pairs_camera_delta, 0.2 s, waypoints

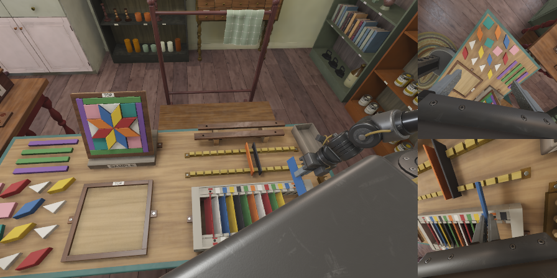R 349 135 787, -34 55 76, 94 12 33, 5. L -694 47 406, -1 61 79, -55 -66 50, 110. Camera 803, 3 -60 -80

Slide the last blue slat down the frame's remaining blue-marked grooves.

R: position x=-3 y=+48 z=-35 rotation rx=+0.3 ry=-7.6 rz=+5.3 grip=-5 | L: position x=-1 y=+1 z=+2 rotation rx=+0.1 ry=-0.2 rz=-0.3
